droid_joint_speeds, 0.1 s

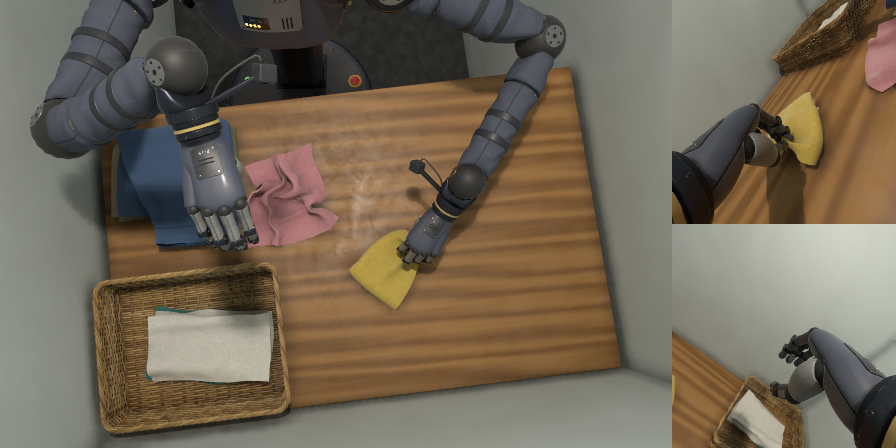R joints 99 16 -50 105 46 -99 53, 537 7 482, 47 14 -87, 83 25 50, 40, tips 15 19 124, 21 74 126, 4 74 126, -12 75 122, -27 76 109. L joints 30 71 -44 107 76 -29 -6, 545 300 47, 25 -16 -95, -80 51 -30, 0, tips 12 -50 120, 24 -57 125, 3 -63 127, -13 -53 122, -27 -54 109. Torso joints 642. Base. Camera 604 134 1169, -10 0 -100, -2 100 0

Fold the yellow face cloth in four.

[0.00, 0.00, 0.00, 0.01, 0.00, 0.00, 0.00, 0.59, 0.000, 0.000, 0.000, 0.000, 0.000, 0.000, 0.000, 0.000, 0.000, 0.000, 0.000, 0.000, 0.000, 0.000, 0.000, -0.10, 0.06, -0.02, 0.08, -0.30, -0.02, 0.34, 1.00, 0.000, 0.000, 0.000, 0.000, 0.000, 0.000, 0.000, 0.000, 0.000, 0.000, 0.000, 0.000, 0.000, 0.000, 0.000, 0.000, 0.000, 0.000, 0.00]
